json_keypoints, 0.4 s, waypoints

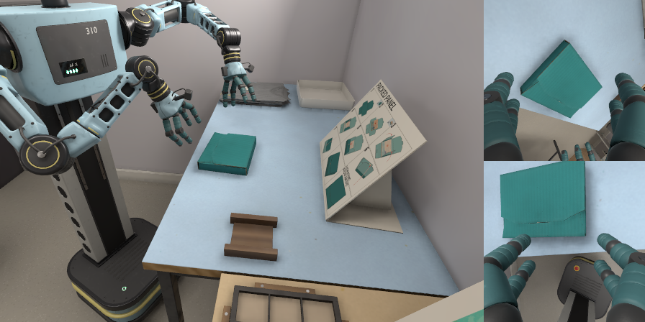R 381 113 132, 31 36 -88, 34 -91 -25, 75, tips 18 -46 131, 19 46 131, -19 46 131, -19 -45 131. L 410 360 155, 37 -25 -89, 85 -31 44, 112, tips 19 66 131, 19 -66 131, -19 -66 131, -19 66 131. Base. Camera 910 -458 532, -42 72 -56, 85 52 3
{"right": {"points": [342.9, 69.2, 237.5, 364.8, 155.9, 144.3, 396.7, 69.6, 120.1], "thumb": [18.5, -45.8, 131.0], "index": [18.6, 45.5, 131.3], "middle": [-18.6, 46.1, 131.4], "ring": [-18.6, -45.5, 131.5]}, "left": {"points": [366.0, 389.6, 262.7, 466.2, 339.5, 184.0, 354.6, 379.7, 126.6], "thumb": [18.7, 65.9, 131.2], "index": [18.6, -66.0, 131.0], "middle": [-18.6, -66.1, 131.3], "ring": [-18.6, 66.3, 131.0]}, "base": [0.0, 0.0, 0.000]}

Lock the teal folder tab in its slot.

{"right": {"points": [343.2, 69.5, 237.2, 365.0, 156.4, 144.2, 397.0, 69.6, 119.8], "thumb": [18.4, -46.1, 131.6], "index": [18.6, 46.0, 131.6], "middle": [-18.6, 46.1, 131.9], "ring": [-18.6, -45.5, 131.4]}, "left": {"points": [364.9, 387.8, 261.8, 465.1, 337.8, 183.1, 353.5, 378.0, 125.8], "index": [18.6, -65.9, 131.0], "middle": [-18.6, -66.0, 131.4], "ring": [-18.6, 65.7, 130.8]}}
